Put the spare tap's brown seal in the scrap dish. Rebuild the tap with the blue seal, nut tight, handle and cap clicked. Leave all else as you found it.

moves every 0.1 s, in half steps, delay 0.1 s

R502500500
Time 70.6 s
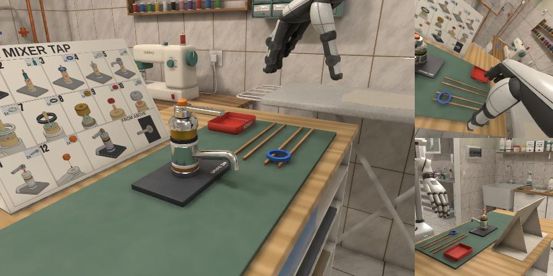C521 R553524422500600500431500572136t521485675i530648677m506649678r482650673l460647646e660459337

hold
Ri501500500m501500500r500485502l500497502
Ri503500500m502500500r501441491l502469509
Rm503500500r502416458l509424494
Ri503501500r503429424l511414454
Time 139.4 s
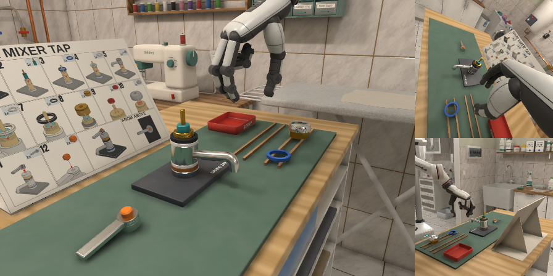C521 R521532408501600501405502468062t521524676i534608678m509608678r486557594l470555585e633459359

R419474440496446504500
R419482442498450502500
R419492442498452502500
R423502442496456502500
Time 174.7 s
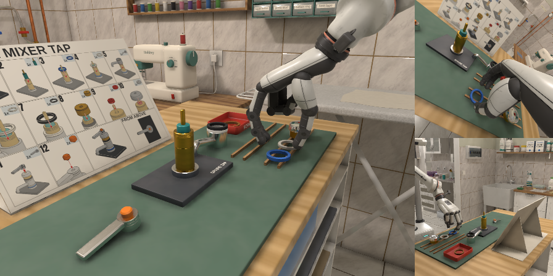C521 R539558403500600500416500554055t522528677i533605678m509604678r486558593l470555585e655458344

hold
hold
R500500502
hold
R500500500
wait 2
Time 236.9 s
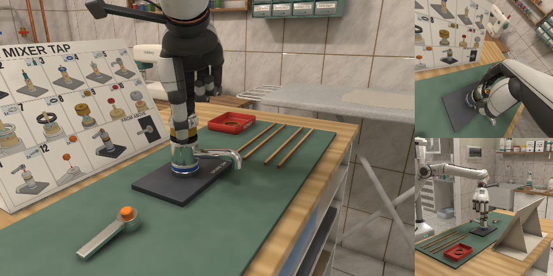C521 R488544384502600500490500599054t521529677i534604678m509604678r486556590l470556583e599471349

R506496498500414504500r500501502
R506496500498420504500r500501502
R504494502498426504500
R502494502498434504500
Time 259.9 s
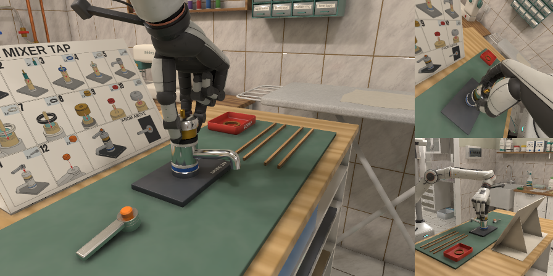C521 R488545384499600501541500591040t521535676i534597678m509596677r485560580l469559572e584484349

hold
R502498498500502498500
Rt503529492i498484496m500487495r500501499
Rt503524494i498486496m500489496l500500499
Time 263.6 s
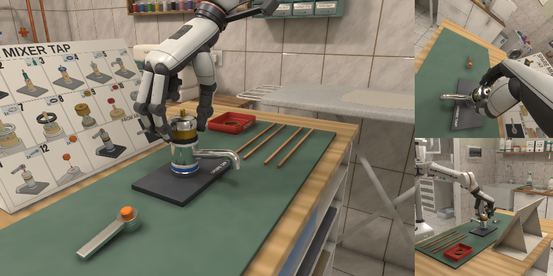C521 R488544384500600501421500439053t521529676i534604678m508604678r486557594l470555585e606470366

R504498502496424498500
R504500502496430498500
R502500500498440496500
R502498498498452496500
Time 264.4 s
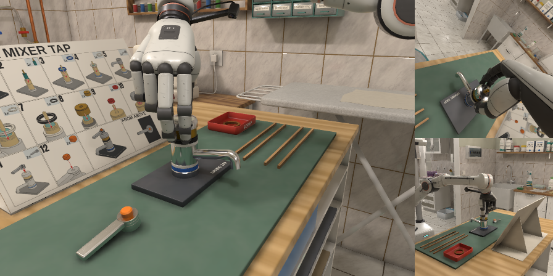C521 R488544384499600500490500400053t521529676i534604678m508604678r486557594l470555585e580495377

hold
hold
Rt500504500i500495500m501496500
R504496500500502500500i500494500m501495500
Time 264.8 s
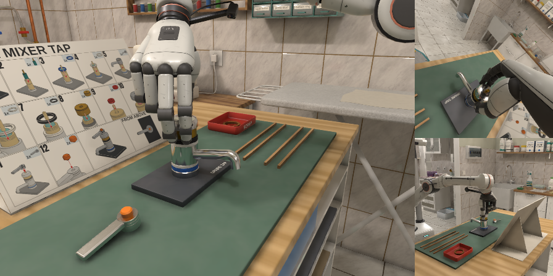C521 R488544384500600500490500400053t521529676i534604678m508604678r486557594l470555585e580495377

R504496500500504500500t500504500i500494500
R504496500500504500500t500498500i500494500m500495500
R502498500500506500500i500494500m500495500
R502498500500512500500i500499499m500495500
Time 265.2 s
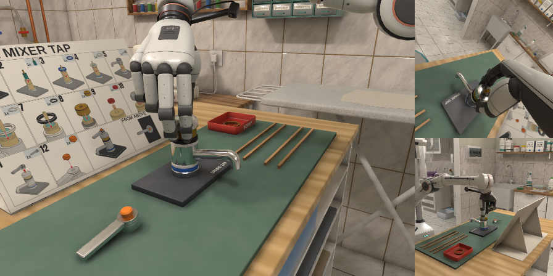C521 R488544384500600500488500401046t521530677i534597679m509597678r486557594l470555585e581495377

R504498500500524500500t501508499i499496499m500498499r500500499
R504498502502536502500t502521496i498490497m499493497r500500496l500501497
R504496502502552502500t503533492i498484496m499487494l501501496
R504496502500564502500t503534491i498482495m499484494r500500496
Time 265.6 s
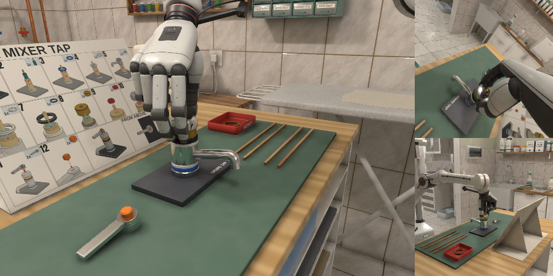C521 R488545384501600500466500406042t521532676i534595678m509596677r486557592l470556583e586487375

R504496502502572504500t503534491i498482495m499483494r500500496l501501496
R504496500502576504500r500500496
R504496500502574504500i497482495r500501496l501501497
R504496500502572502500r500501496l500501497
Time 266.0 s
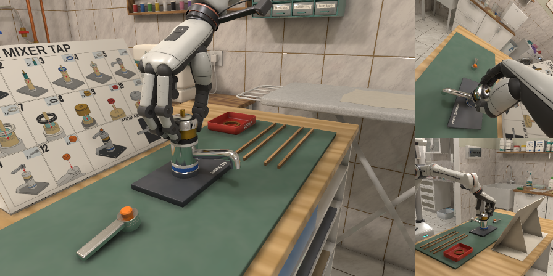C521 R488545384502600499422501437040t520533676i534594678m509595677r486557587l470557578e602473369

R506496500504568502500
R506496500504562502500r499501496l500501497
R506496500504556502500
R506496500504552502500r500501497l500501497
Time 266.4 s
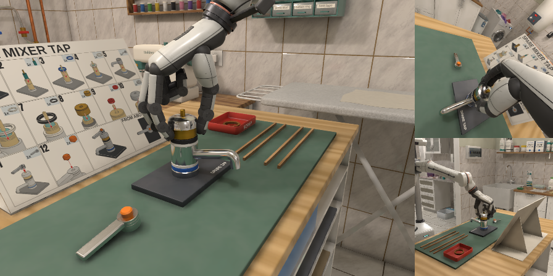C521 R488545384501600499402501482040t520534676i534595678m508596678r486558582l470558575e614465361

R504496500504548502500r500502498
R504496500502544500500
R504496500502544500500
R504496500504544500500r499502499
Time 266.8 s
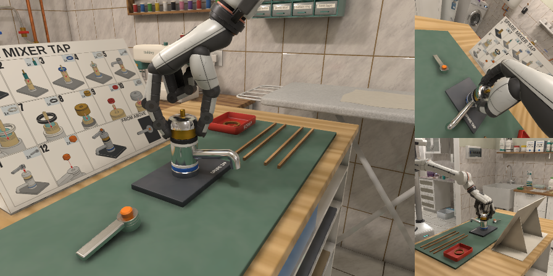C521 R488545384500600498402500519040t520534676i534595678m508596678r486560580l469559572e619462356

R506496500504544498500
R506496500502548498500
R504496500502552498500
R504496500502560498500
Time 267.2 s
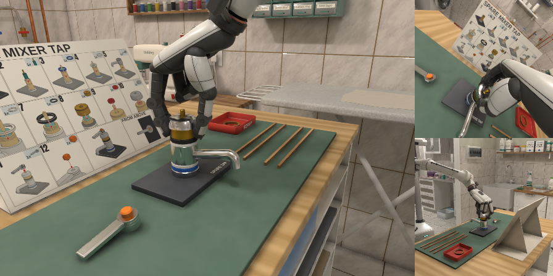C521 R488545384500600499414500552040t521534676i534595678m508596678r485561579l469559572e620462353

R504496500502574498500
R504496500502582498500
R504496500504574498500
R504496500502562496500
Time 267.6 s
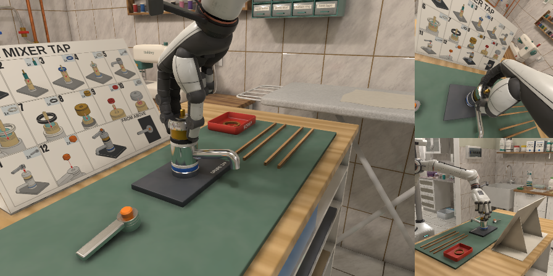C521 R488545385498600499455500589040t519534676i534594678m508596678r485561579l469559572e613464351

R504496500502536496500t507533491
R504496500500512496500
Rt511533491
hold
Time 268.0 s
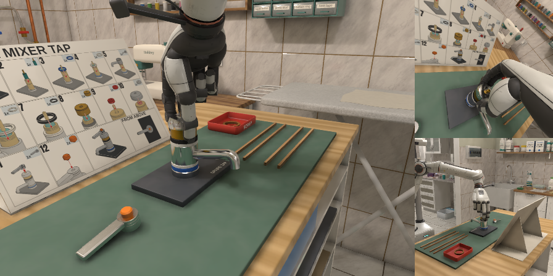C521 R488545384500600500475500597039t516534676i535594678m508596678r485561579l469559572e605468350

R506496500500502500500t509527493i497486496m500486495
Rt503510498i499494498m500495498
Rt499500500i500501500m500501500
Rt499499500m500501500
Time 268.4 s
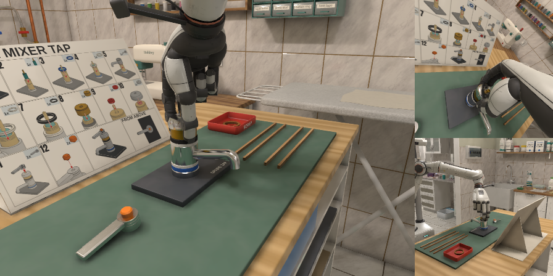C521 R488545384499600500475500597040t516534676i535594678m508596678r485561579l469559572e605468350

Rt500498500i499501500m500502500
Rt500498500i499501500m500502500
Rt501496500i499505500m500505500r500499501l500499501
Rt503491500i499513500m500510500r500497504l501498505
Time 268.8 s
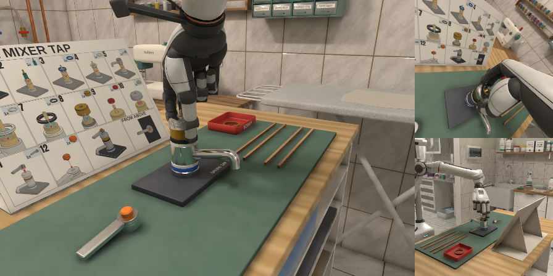C521 R488544385500600500476500597046t516531676i535598678m508599678r485561579l469559572e604468350

Rt504493500i499513499r501495506l500498504
Rt504497500i499507500r500498509l501498508
Ri499500500r500499506l501499505
Ri500498500r500499504l501500504
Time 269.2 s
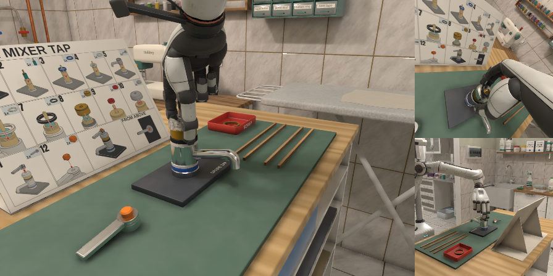C521 R488544384500600500476500597064t520524676i534610678m508608678r486557588l469556579e604468350

Rr500500503l501500502
Rr500500503l500500502
Rr500500503l500500502
Rr500500502l500500502
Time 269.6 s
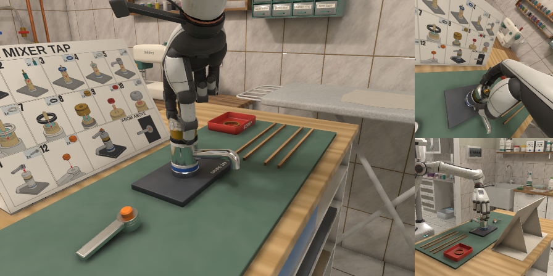C521 R488544384500600500476500597062t521525676i534608678m508608678r486557592l469556583e604468350

hold
R502494500l501499501
R502482500
R504466500
R504446500
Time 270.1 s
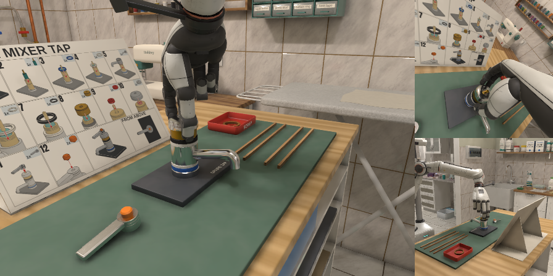C521 R488542384500600500476500597062t521525676i534608678m508608678r486557593l470555584e604468350

R500430496500498500500
R489442475502488498500
R478474451504474494500
R469508430504464492500
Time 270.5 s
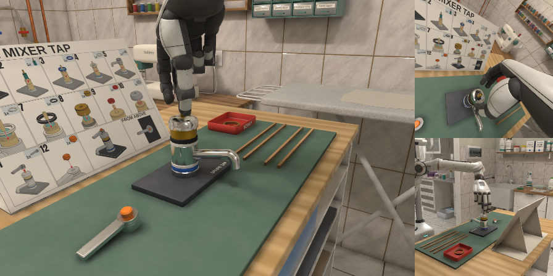C521 R487530381501600501470499595062t521525676i534608678m508609678r486557593l470555584e605468349

R464530422504460492500
R462540418504458492500
R462542416504458494500
R464542416504458494500
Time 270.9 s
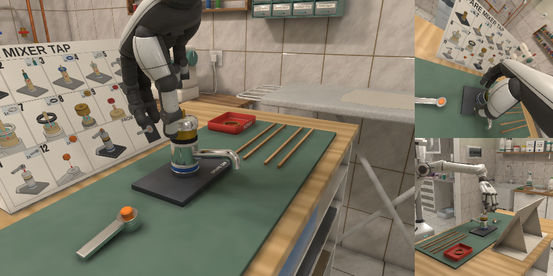C521 R478536364507600507442499582062t521525676i534608678m508609678r486557593l470555584e601470345

R464544418502458494500
R469548430502464496500
R475554443502470498500
R488550467500482500500
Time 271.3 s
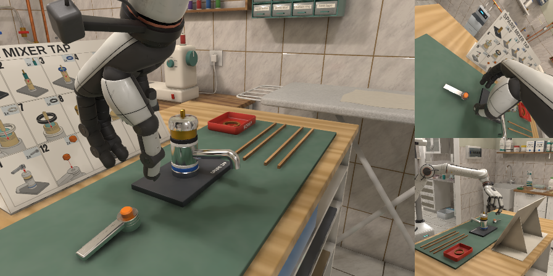C521 R471547348510599513421500562062t521525676i534608678m508609678r486557593l470555584e596474340

R497538488
R502520498
hold
hold
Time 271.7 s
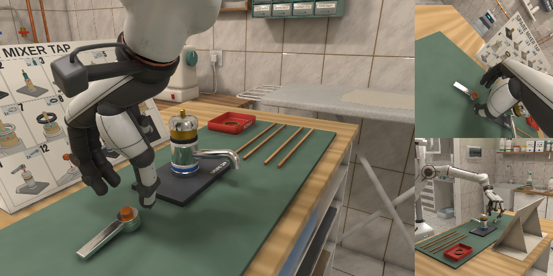C521 R469554345509599513418500558062t521525676i534608678m508609678r486557593l470555584e595475339

hold
R502514500t501502500i500499500m501498500
R502530500t501505500i500496500m501495500
R502540500m500495500
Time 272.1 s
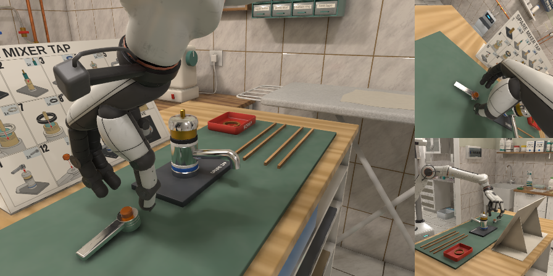C521 R469556345509599513418500558061t521526676i534608678m509608678r486557593l470555584e595475339

R502538500t500504500i500496500m500495500
R502532500t500503500i500496500m500495500
R502522500t500503500i500496500
R502510500t500503500i500496500
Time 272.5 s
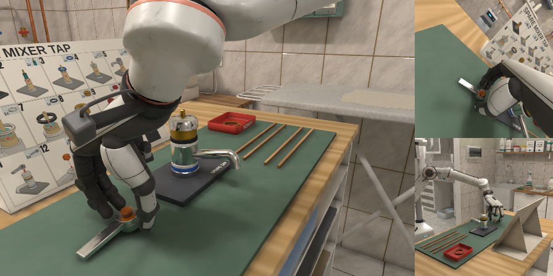C521 R469564345509599513418500558049t522531676i534602678m509601678r486557593l470555584e593476339

Rt500503500i500499500m500498500
R502498500500498500500t501512498i499495499m500493498r500501497l500501497
Rt500501500i500500501m500499500r500501500l501500500
Rt500508499i500496500m500497499r500501498l500500499
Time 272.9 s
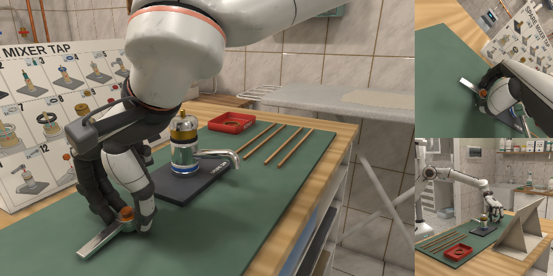C521 R469565345509599513418500557037t522538676i533598677m509595677r486557592l470556583e593476339

Rt499497501i501500500m500499501r500500502l500499502
Rt499501501i500495500m500496501l500500501
Rt499501501i500496500m500497501
Rt500504500m500495500
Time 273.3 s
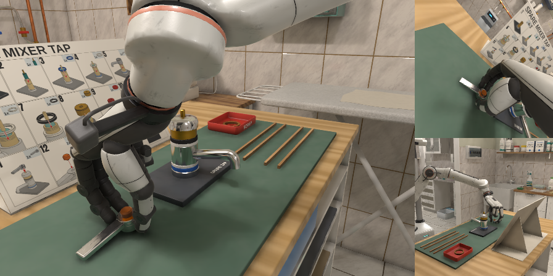C521 R469565345509599513418500557035t521538677i534595678m509593678r486557593l470555584e593476339

Rt500505500i500495500m500494500
Rt500505500
Rt500499500i500496500m500499500
Ri500495500m500500499
